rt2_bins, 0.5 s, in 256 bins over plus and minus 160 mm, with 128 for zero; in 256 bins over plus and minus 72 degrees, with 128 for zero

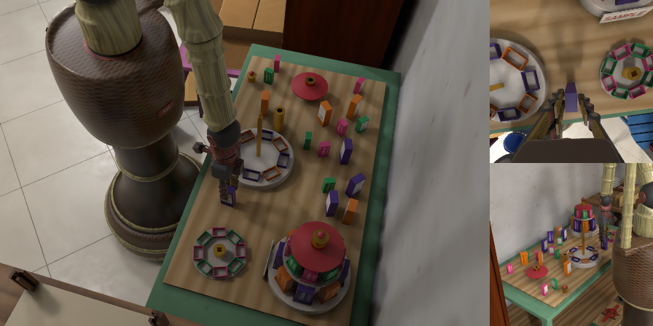R 504 -56 857, 0 0 -100, 31 -95 0, 30. Base. Camera 956 -513 1986, -35 42 -84, 76 65 0

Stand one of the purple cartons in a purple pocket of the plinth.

0 127 129 131 128 128 128 213 128 128 128
